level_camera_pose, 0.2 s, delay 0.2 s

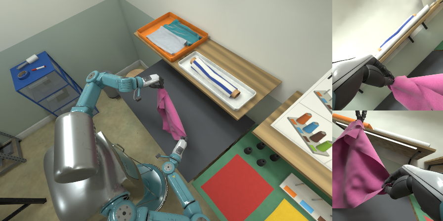R -26 936 326, 11 75 65, 62 -56 54, 0, tips 14 51 120, 22 53 124, 4 58 126. L -123 714 579, 37 90 21, -78 43 -45, 0, tips 12 -42 125, 22 -48 125, 3 -50 127. Base. Camera 1073, -11 86 50, 99 13 0
R494734332511575565562444554000t500500500i500500500m500500500 L469678395537590521422543455000t500500500i500500500m500500500 B500500500

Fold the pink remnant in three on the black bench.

R497738331511576564564445554000t505520489i497482491m501488494 L478688399538590523423544454000t508462480i496523487m502516491
